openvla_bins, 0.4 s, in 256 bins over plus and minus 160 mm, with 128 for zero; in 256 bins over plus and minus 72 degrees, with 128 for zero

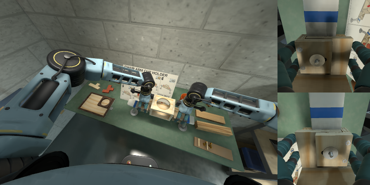R 254 135 579, 0 62 78, -31 74 -59, 89, tips 19 -55 131, 19 51 131, -19 51 131, -19 -54 131. L 39 80 623, 0 62 78, 32 -74 59, 90, tips 19 57 131, 19 -50 131, -19 -49 131, -19 55 131. Base. Camera 697, 0 -62 -79

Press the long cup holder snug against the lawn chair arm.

128 128 128 128 128 128 248 128 122 128 128 139 128 128 137 128 128 121 128 128 128 128 128 128 128 227 128 133 128 128 118 128 128 117 128 128 135 128 128 128 128
